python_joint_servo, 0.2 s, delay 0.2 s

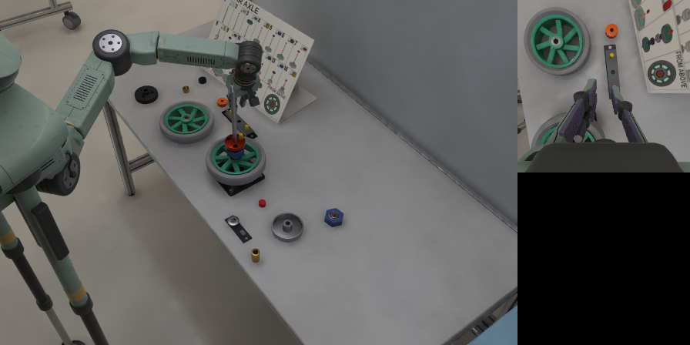R joints -23 106 99 82 89 94 59, 822 -95 141, 14 31 -94, 91 -42 0, 24. Torso joints 606. Base. Camera -209 -959 1334, 53 40 -75, 60 -80 0
arm.servo_j([-0.410, 1.858, 1.730, 1.424, 1.557, 1.647, 1.021])
arm.gripper.move(0.024)
torso.move(0.606)
base.move(0.000, 0.000, 0.000)

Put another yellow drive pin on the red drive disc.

arm.servo_j([-0.508, 1.848, 1.719, 1.521, 1.622, 1.528, 1.298])
